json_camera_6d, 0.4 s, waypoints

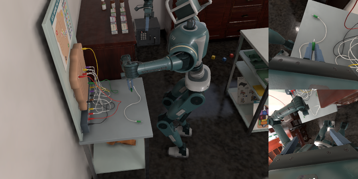R 90 -437 1726, -5 99 11, 4 -11 99, 110. L -22 -8 1724, 17 98 14, -98 18 -5, 11. Base. Camera 2028, -4 -73 -68
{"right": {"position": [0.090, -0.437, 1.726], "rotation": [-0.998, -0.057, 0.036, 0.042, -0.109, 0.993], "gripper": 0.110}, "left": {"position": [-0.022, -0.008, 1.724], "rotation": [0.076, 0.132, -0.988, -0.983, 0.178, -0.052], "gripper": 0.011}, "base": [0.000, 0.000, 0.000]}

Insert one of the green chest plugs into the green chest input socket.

{"right": {"position": [0.090, -0.437, 1.726], "rotation": [-0.998, -0.058, 0.036, 0.042, -0.110, 0.993], "gripper": 0.110}, "left": {"position": [-0.063, -0.019, 1.678], "rotation": [-0.514, 0.208, -0.832, -0.833, -0.350, 0.427], "gripper": 0.000}, "base": [0.000, 0.000, 0.000]}
